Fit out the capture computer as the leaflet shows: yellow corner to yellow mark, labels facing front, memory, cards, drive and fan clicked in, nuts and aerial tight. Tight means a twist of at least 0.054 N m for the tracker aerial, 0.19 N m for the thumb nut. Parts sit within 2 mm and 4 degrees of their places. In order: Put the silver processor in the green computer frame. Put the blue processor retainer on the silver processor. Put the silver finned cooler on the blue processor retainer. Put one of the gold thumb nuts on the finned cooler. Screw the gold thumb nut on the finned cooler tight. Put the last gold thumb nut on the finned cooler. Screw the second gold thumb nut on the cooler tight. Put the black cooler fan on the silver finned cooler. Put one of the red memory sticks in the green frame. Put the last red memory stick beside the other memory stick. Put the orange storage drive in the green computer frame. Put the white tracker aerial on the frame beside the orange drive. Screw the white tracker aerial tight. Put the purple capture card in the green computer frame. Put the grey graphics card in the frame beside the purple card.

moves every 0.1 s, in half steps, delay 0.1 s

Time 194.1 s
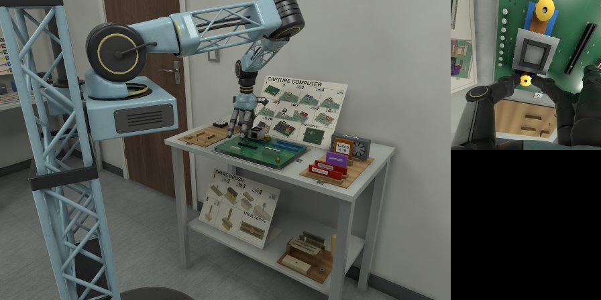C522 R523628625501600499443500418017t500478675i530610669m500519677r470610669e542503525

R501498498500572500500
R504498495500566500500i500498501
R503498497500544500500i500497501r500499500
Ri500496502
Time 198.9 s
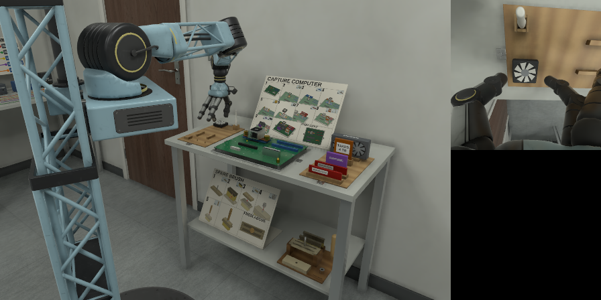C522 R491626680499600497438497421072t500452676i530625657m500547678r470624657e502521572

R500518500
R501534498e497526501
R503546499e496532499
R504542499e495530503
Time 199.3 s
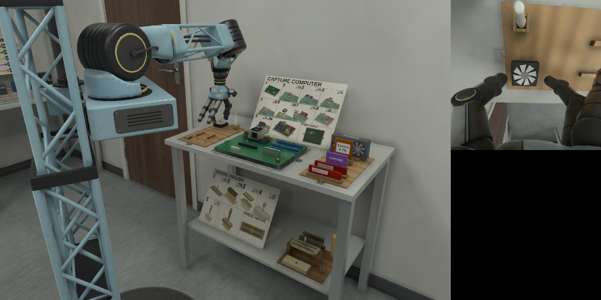C522 R491631680499600497438497421072t500452676i530625657m500547678r470624657e502523572

R503526499e495516503
Re500508500
hold
R498500499t500502500m500498500
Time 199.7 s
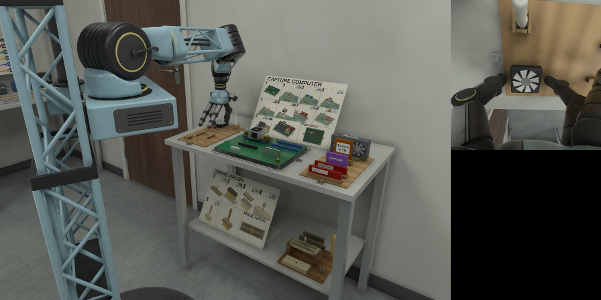C522 R492635680499600498438497421072t500452676i530625657m500547678r470624657e501527572

Rt500505500m500495500
hold
Rt500505500m500495500
Rt500505500m500495500
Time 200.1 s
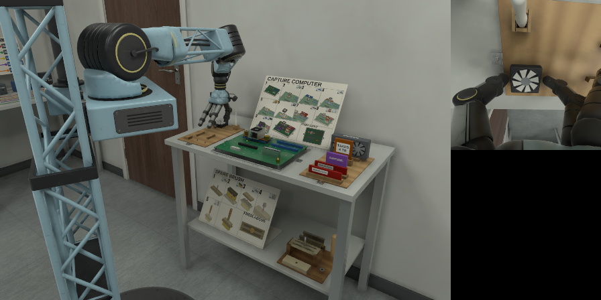C522 R492635680499600498438498421063t500456676i530625657m500542679r470624657e501527572

Rt500505500m500494500
Rt500506500m500494500
Rt500506499m500494499
Rt500506499i500499501m500491498r500499501
Rt500517495i500495504m500474492r500494505
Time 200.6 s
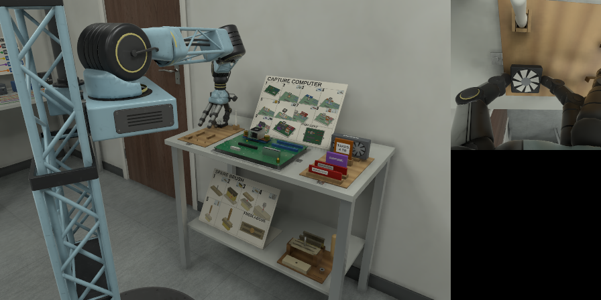C522 R492635680499600498438498421055t500460676i530625657m500538679r470624657e501527572

Rt500527491i500493506m500459484r500493506
Rt500530490i500493506m500455482r500493506
Rt500530490i500492506m500454481r500492506
Ri500492506r500492506
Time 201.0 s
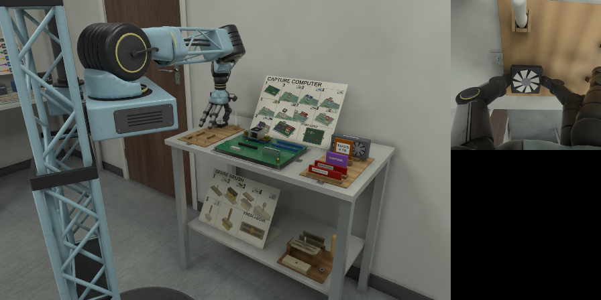C522 R492635680499600498438498421051t500462675i530618663m500537678r470618663e501527572

Ri500492506r500492506
Ri500492505r500492505
Ri500492505r500492505
hold
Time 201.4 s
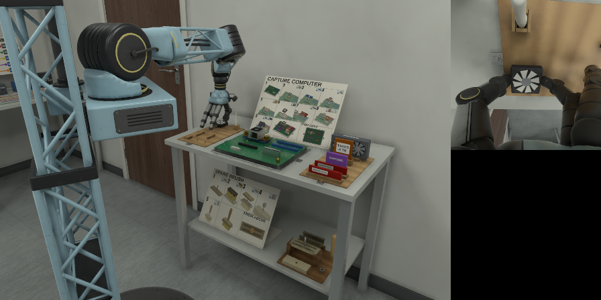C522 R492635680499600498438498421051t500462675i530608670m500536678r470608670e501527572

R501480498i500493504r500494504
R501448498500502500500
R507414492500506500500
R515390482500514500500i500496502r500500499e535426476
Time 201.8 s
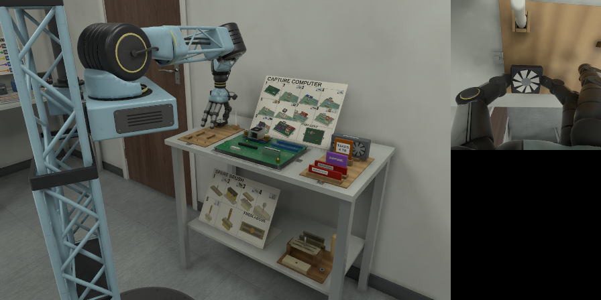C522 R492631680499600498438497422051t500462675i530602673m500536678r470602674e502524572

R525386464500526500500e552416458
R537394445500538500500e566416442
R551414424500550500500i500498501r500496502
R561436411499562502500r500494503
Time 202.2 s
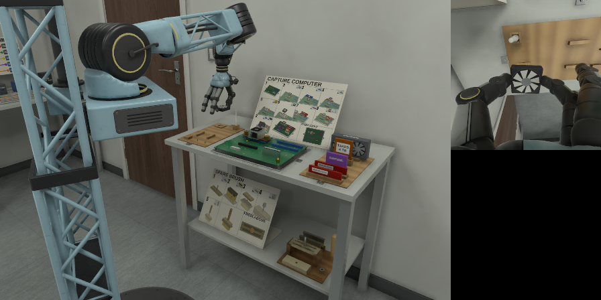C522 R497608672500600499423499436051t500462675i530598675m500536678r470602673e516504560

R569458401497570501500e571432412
R573478396497574503500e568446411
R573496394497574503500e562454409
R573510394499574502500e555456411
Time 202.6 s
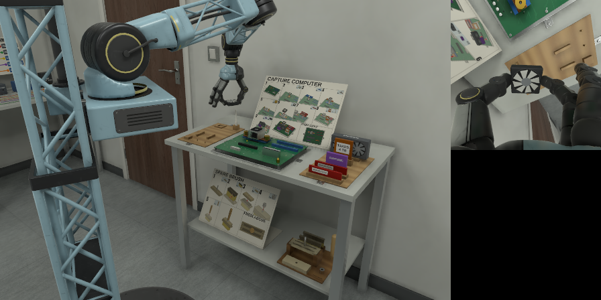C522 R510601652499600500402499479051t500462675i530597676m500536678r470596676e529491542

R571522393499574502500e549464415
R571530395497574501500e544472418
R569538401497570501500
R563546407499564502500
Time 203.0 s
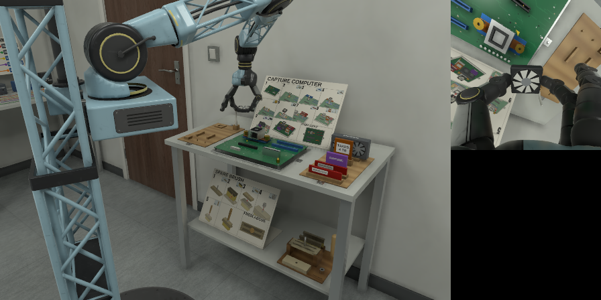C522 R525605631499600501405499530051t500462675i530597676m500536678r470596676e538484525

R551546422499552502500
R537544445499538502500e518504466
R520532471499522502500e512512483
R509518486498510499500e506510494
